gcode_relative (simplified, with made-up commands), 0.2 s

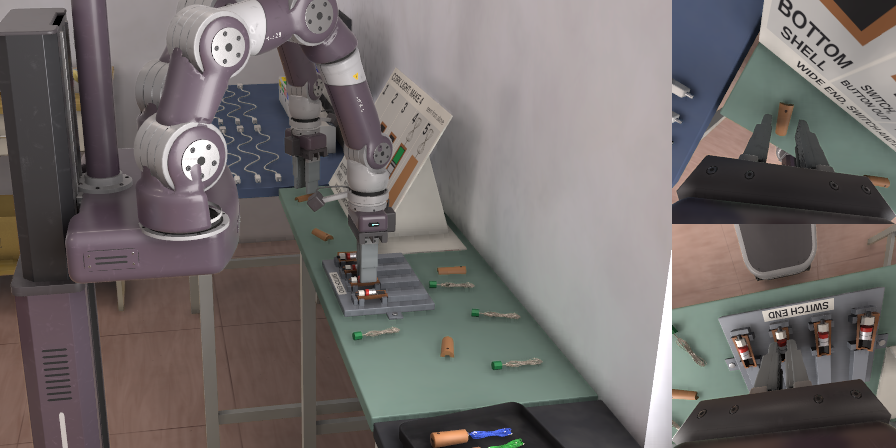R 371 -20 41, 0 0 -100, 0 100 0, 11. L 345 488 33, 1 0 -100, 43 -90 0, 34. Base. Camera 34 -1517 722, 17 92 -36, 98 -18 0

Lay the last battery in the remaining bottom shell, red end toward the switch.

T1 G91 G1 X-0.7 Y0.2 Z-4.4 A0.0 B0.0 C0.0 S9.3
